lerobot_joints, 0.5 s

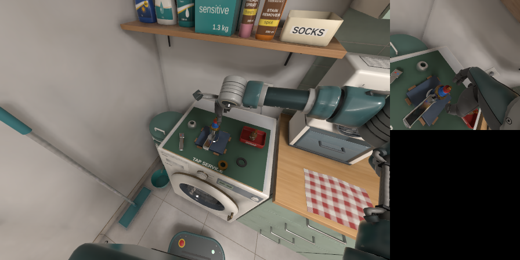R joints 103 30 -104 104 -118 68 -105, 581 -1 202, 1 -2 -100, 99 12 1, 58, tips 15 10 124, 23 84 125, 7 84 125, -10 40 66, -22 39 60. Torso joints 744. Base. Head 12 48. Camera 132 14 603, 65 13 -75, 20 -98 0
{"j1.pos": 103.0, "j2.pos": 30.0, "j3.pos": -103.8, "j4.pos": 104.5, "j5.pos": -118.2, "j6.pos": 68.4, "j7.pos": -104.7, "grip.pos": 61, "thumb_x.pos": 14.9, "thumb_y.pos": 10.4, "thumb_z.pos": 124.3, "index_x.pos": 23.3, "index_y.pos": 83.5, "index_z.pos": 125.4, "middle_x.pos": 6.5, "middle_y.pos": 83.7, "middle_z.pos": 125.5, "ring_x.pos": -9.8, "ring_y.pos": 40.2, "ring_z.pos": 66.2, "little_x.pos": -21.6, "little_y.pos": 38.7, "little_z.pos": 59.7, "t1.pos": 743.6, "forward.pos": 0.0, "left.pos": 0.0, "turn_left.pos": 0.0, "pan.pos": 11.6, "tilt.pos": 48.2}

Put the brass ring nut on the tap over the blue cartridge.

{"j1.pos": 101.6, "j2.pos": 42.9, "j3.pos": -106.2, "j4.pos": 124.1, "j5.pos": -124.3, "j6.pos": 65.5, "j7.pos": -105.0, "grip.pos": 62, "thumb_x.pos": 15.0, "thumb_y.pos": 9.5, "thumb_z.pos": 124.3, "index_x.pos": 23.3, "index_y.pos": 84.1, "index_z.pos": 125.4, "middle_x.pos": 6.5, "middle_y.pos": 84.3, "middle_z.pos": 125.5, "ring_x.pos": -9.8, "ring_y.pos": 40.2, "ring_z.pos": 66.3, "little_x.pos": -21.4, "little_y.pos": 38.7, "little_z.pos": 59.8, "t1.pos": 743.4, "forward.pos": 0.0, "left.pos": 0.0, "turn_left.pos": 0.0, "pan.pos": 11.6, "tilt.pos": 48.2}
